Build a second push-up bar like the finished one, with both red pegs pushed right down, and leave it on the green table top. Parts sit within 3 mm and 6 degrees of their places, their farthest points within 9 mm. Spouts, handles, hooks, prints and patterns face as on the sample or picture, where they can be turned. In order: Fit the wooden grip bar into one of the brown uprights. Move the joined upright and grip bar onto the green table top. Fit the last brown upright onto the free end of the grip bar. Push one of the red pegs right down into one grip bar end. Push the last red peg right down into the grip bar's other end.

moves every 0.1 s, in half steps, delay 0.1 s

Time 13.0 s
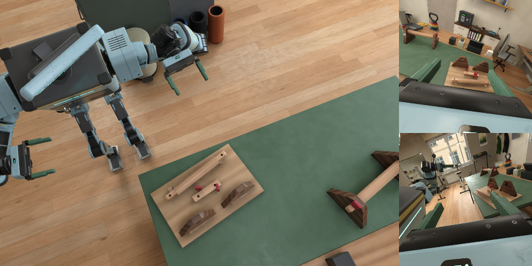C566 R358752341596506528527508404110e266813343 L483739401550528418415497447110e484784485

hold
B500501500
B501503501
B503507502
B504511504
B505515505
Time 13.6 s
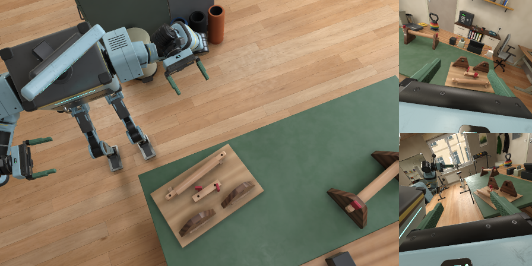C566 R360752341596506528527508404110e267813342 L485739401551528418415497447110e486784485

B507518506
B508521506
B509524507
B510527508
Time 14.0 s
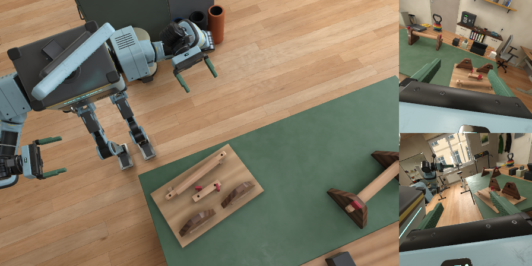C566 R370752342595506529529508405110e277813342 L493739404552528419416497445110e493784488

B511529510
B511531510
B512534511
B513536511
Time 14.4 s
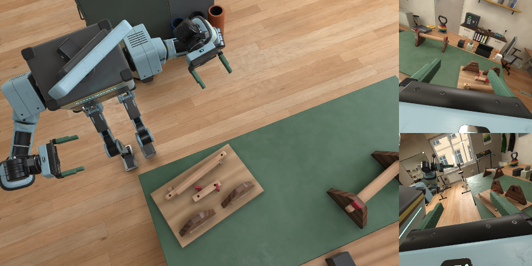C566 R386752343595506532531508405110e293813341 L508739409554528421418497443110e505784493

B513537512
B513538512
B514539512
B514539512
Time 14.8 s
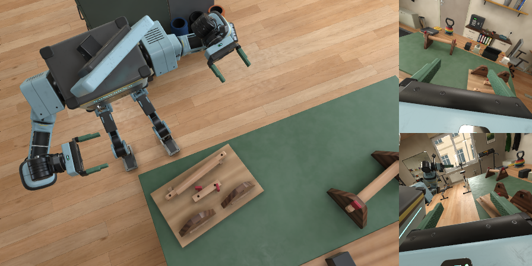C566 R406752346593506535535508407110e314813340 L526739416557528423420497440110e520784500

B514540512
B514540512
B514538512
B514537512
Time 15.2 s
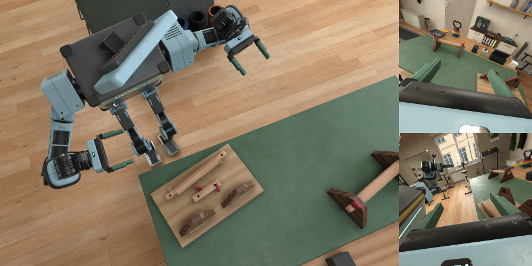C566 R428752350592506539538508408110e336813340 L545739424560528425422497437110e536784507

B513537512
B512535511
B512534511
B512531510
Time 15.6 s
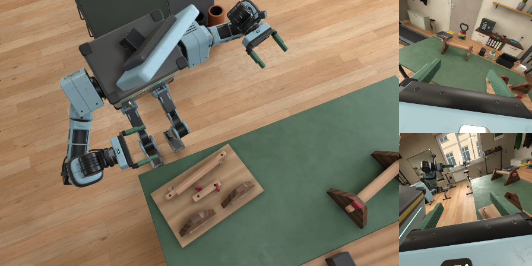C566 R448752354591506542541508409110e356813341 L563739432562528427424497435110e551784515

B511529509
B509526508
B508523507
B507520506
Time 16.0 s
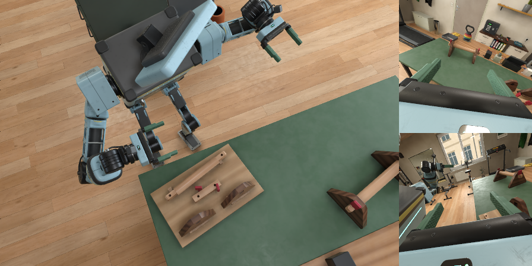C566 R465752357589506544544508410110e373813342 L577739439564528429426497433110e562784522

B506517506
B505514505
B504510503
B503506502
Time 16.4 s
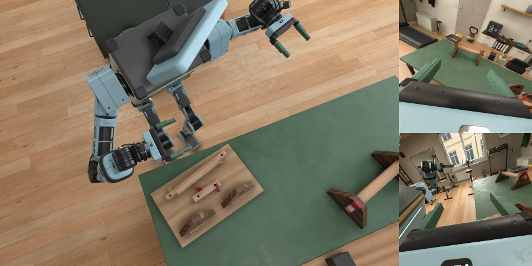C566 R474752360589506546545508411110e383813343 L585739444565528430427497431110e569784526

B501503501
hold
hold
hold
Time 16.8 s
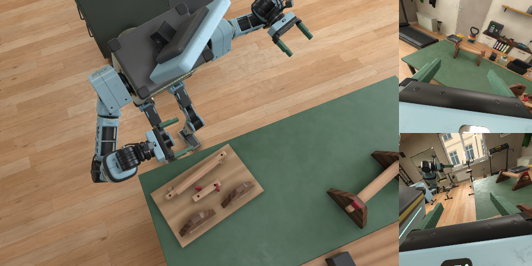C566 R476752361588506546546508411110e385813344 L587739445566528430428497431110e571784527

hold
R498508494498500502460 L502498492496502500460
R496520488496498506460 L504494480490506500460
R492542476490494512460 L509488462482510498460
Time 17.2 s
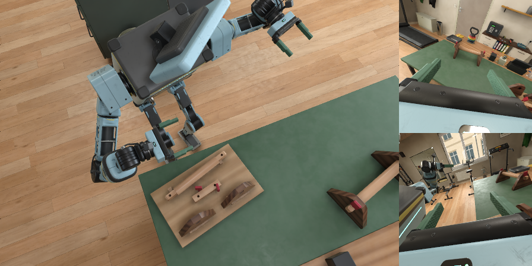C566 R476753360588507546546508411110e385813344 L587739444565527429427496431105e571784527

R489562464486492520462 L511480446474514498461
R485576454482492524500 L511476438470518497500
R483582450480490526500 L509474438468520495500
R481586450480490526500 L507474440466520495500
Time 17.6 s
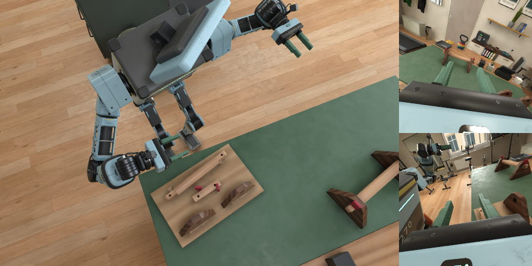C566 R474765353584523549549505413058e381812344 L589735434558514420421487441052e571786526

R481586448478490528500 L505474442466520495500
R481586446478490528500 L501474444466518495500
R479586446478490528500 L499474444466518493500
R479586446480490528500 L495476446466520493500
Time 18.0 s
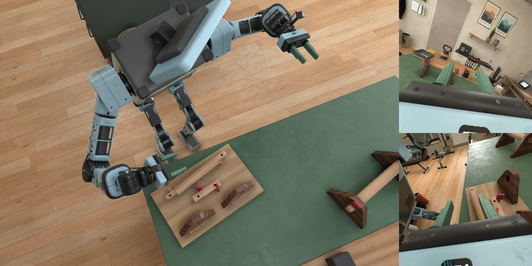C566 R470783342574546550555502417058e378809343 L590729421546491412413477457052e571788524

R481582446480490526500 L491476448466520493500
R481576450480492524500 L487478448468520491500e513524458
R483568456482492522500 L481480448470522491500e513540440
R489548468488494516500 L475484448470522491500e511552426
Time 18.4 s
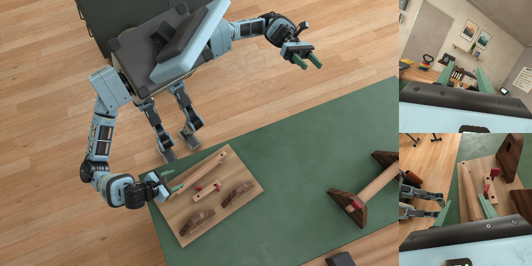C566 R466801331560566546561500421058e377806341 L588724409532467411407473476052e573791518

R494528482494498510500 L469488447470524489500e507552420
R496512494496500504500 L461490445472526488500e501550420
L455492447474526486500
L447498447476526486500
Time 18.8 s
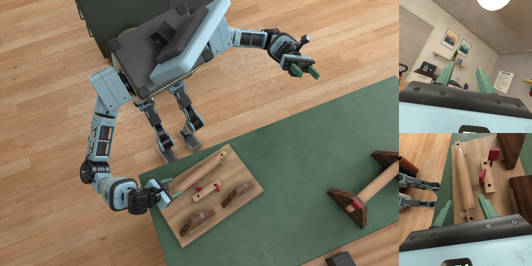C566 R464808326553573543563500422058e378805340 L582721398513447416402478499052e575801502

L443504447480528484500
L437508447482528482500
L431514449484530482500
L427522449488530480500
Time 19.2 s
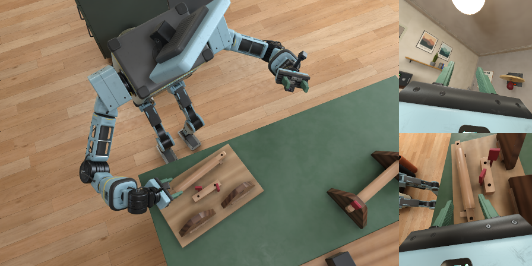C566 R464808326553573543563500422058e378805340 L570721387490434426403491521052e575805488

L425526451492530478500
L423532453496530478500
L423538453498530478500e513466460
L423544455502528476500e513462460
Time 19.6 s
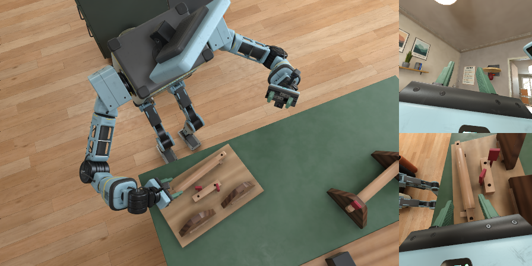C566 R464808326553573543563500422058e378805340 L554727376463433435410508543052e576802478

L425548455506528474500
L429554457508526474500
L433558459510526472500
L439562461512524472500
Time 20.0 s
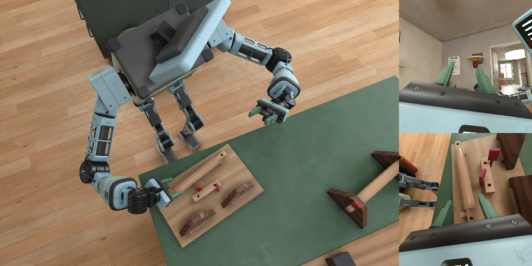C566 R464808326553573543563500422058e378805340 L537737366440444444423522560052e578795469

L445562461516522472500
L451566463518518472500
L459566465519516470500e499456462
L467568465521516470500e497454462
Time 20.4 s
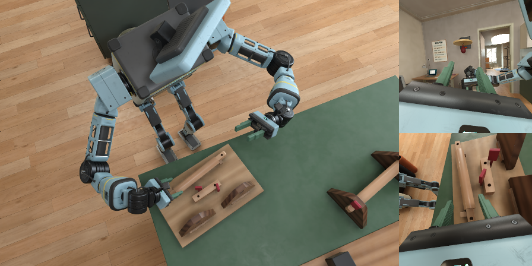C566 R464808326553573543563500422058e378805340 L525750357421464450440529574052e578788459

L473568468523512470500
L479570468525510470500
L487568468524508472500
L497566470526504472500
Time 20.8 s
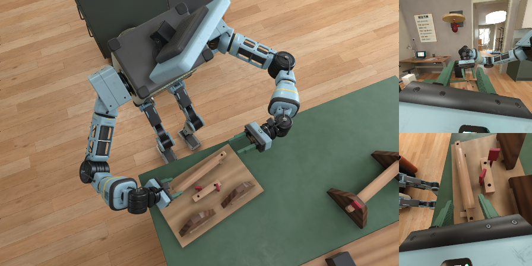C566 R464808326553573543563500422058e378805340 L519765350411490455454527584052e577780451

L502564472526502472500
L510558472526500472500
L516558472526496472500e487456470
L524554474526494472500
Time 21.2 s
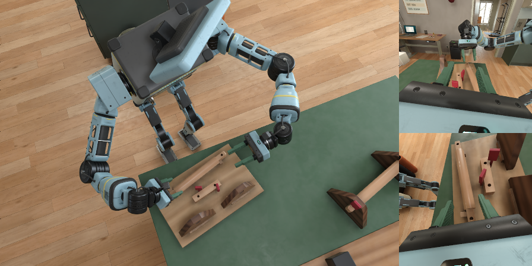C566 R464808326553573543563500422058e378805340 L519779343411517458461519590052e574773444

L530550477526492472500
L538546477526488472500
L542542477524486474500
L546536479524484474500
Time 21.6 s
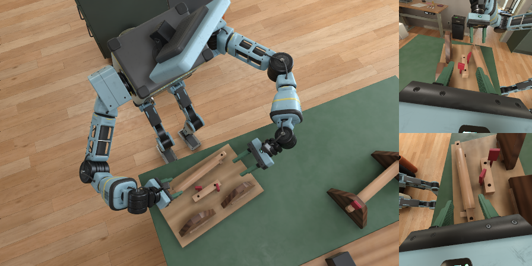C566 R464808326553573543563500422058e378805341 L525790338419542458458509590052e571764438

L550532481524484474500
L554526483522482476500
L552522485518482478500
L540514489514486484500
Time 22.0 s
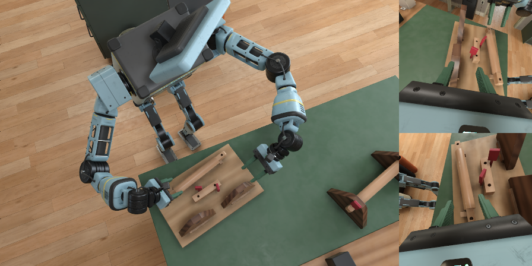C566 R464808326553573543563500422058e378805341 L536797334434562459448501586052e567758433

L524508492508490490500
hold
L504502500
L500500500500500500500
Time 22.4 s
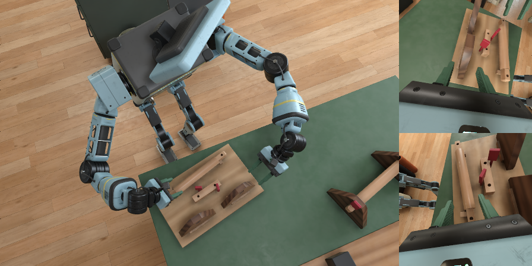C566 R464808326553573543563500422058e378805341 L542799332442571459442500581052e565756431

L500500500
hold
hold
R506508502500500500494 L494508496500500500494
R512518506 L488518490
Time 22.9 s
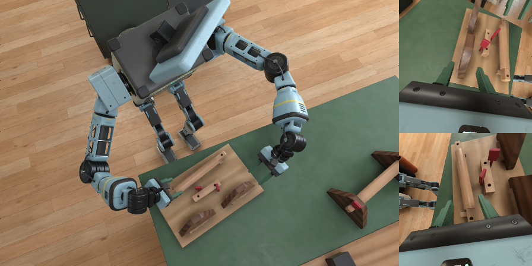C566 R464808326553573543563500422058e378805341 L542800332443571459442500581051e565756431

R520532512502500498500 L476532482
R528544518e512532512 L466544475
R532550523 L460550473e477522470
R534546527 L462548473e474522472
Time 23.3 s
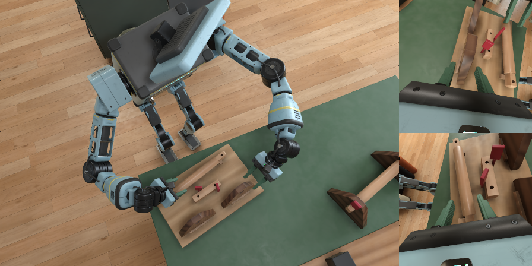C566 R469816329554572543563500422052e380809342 L536807328442571459442500581046e562759428

R530536523 L468538475498500500500e476520474
R524532518 L472536480
R514522512 L482524486
R508512508 L488512492
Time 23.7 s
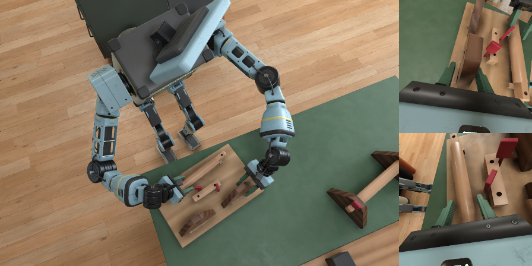C566 R474824333554572543563500422052e383814344 L529816323442570459442500581046e557764422

R504504504
hold
L500500500
R500500500500500500460 L500500500500500500460
R500500500500500500460 L498500500500500500460
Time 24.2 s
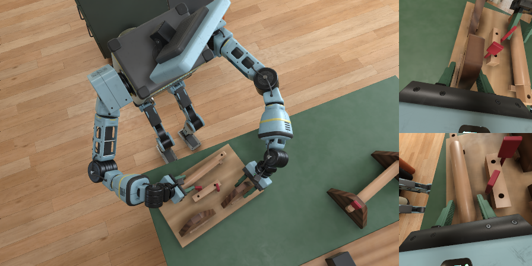C566 R475825334554572543563500422052e383814345 L528817322442570458442500581046e556765421

R500500500500500500460 L498500500500500500460
L500500500500500500469
R500500500500500500460
R500500500500500500464
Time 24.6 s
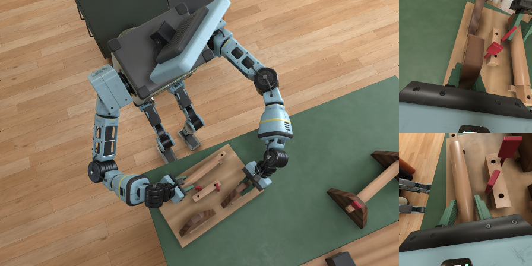C566 R475825334554572543563500422036e383814345 L528817322442570458442500581023e556765421

hold
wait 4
Le504518502
Le506528504
L500502500e504528502
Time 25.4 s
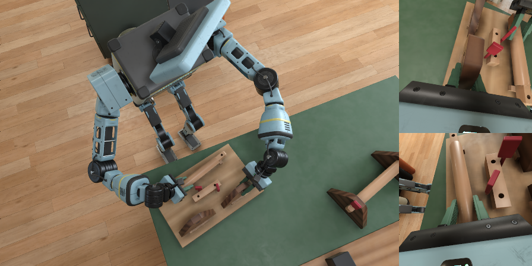C566 R475825334554572543563500422035e383814345 L528817322442570459442500581023e556766421

Le502528502
Le502530504
Le500530502
L498502500e498530500
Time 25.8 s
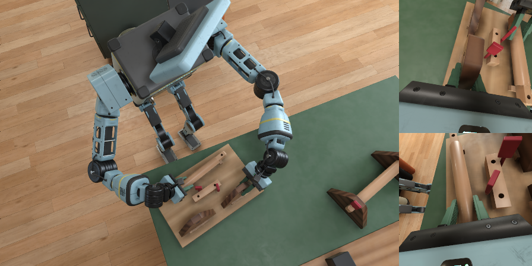C566 R475825334554572543563500422035e383814345 L528816322442570458442500581023e557772422

L498502500500502500500e494530498
Le492528498
R500496500 L498496500
R500490500 L498490500
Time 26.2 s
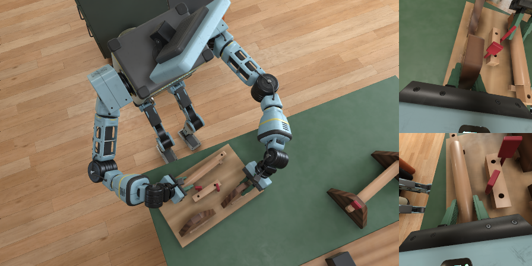C566 R475825334554572543563500422035e383814345 L529816322442570459442500582023e556778422

R500474500 L498476502500496500500
R500454500 L500460508500492500500e520490516
R500442500 L504458516500482500500
R498438500500502498500 L506466526500470502500
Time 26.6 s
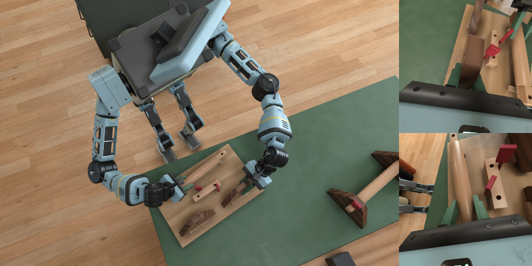C566 R475820334554573543563500422035e384812343 L529812323443571458441501581023e557777423

R498436498 L509474532500466500500
R496438498500504500500 L509478534500466500500
R494448498500506500500 L507480534500466502500
R494464498500506500500 L507486536500464502500
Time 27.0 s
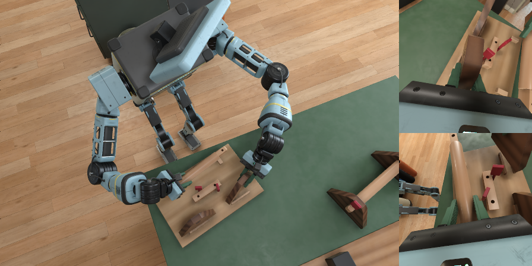C566 R475806334555572542561500421035e385807340 L530806329455571445423501564023e568774435

R496478498502504500500 L507490538500464502500
R496486498502504500500 L509494540500464502500
R496490498500506498500 L509498542500464500500
R498490498500506498500 L509498540500464500500
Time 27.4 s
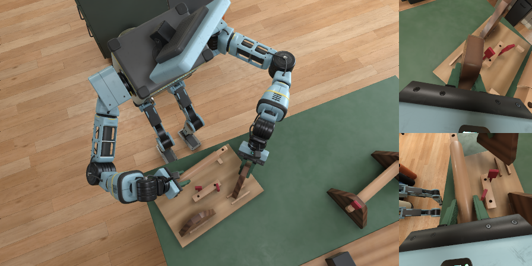C566 R474801333556572540558500419035e385804339 L532804337471570435409500542023e575769445

R496492500500506500500 L509500542502464502500e513482530
R498490500500506500500 L511500540502464502500e512486526
R498490498500504500500 L509500542500464500500e510492522
R496490498500504500500 L509498542500464500500
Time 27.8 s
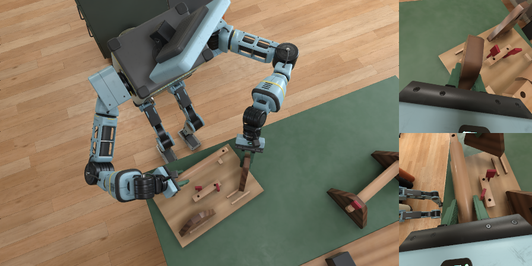C566 R473799333558572537554500416035e384804339 L534804346488571430401500516023e578765452

R496488498500506498500 L509496542500464500500
R498490498500506498500 L509498542500464500500
R504492502502506500500 L509500544500464500500
R516494508500504500500 L509500544500464500500
